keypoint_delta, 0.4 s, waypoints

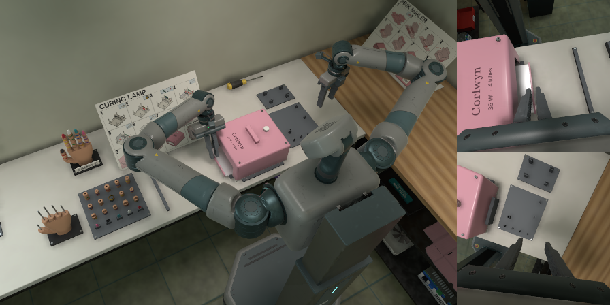R 459 1278 1160, 0 100 0, 76 0 65, 60. L -4 1414 963, 18 93 -32, -88 1 -47, 12. Base. Camera 1464, 3 82 57, 100 -4 0

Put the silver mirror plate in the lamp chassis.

R499500499501499501501499501 L481514473509501505509498505 B500500500
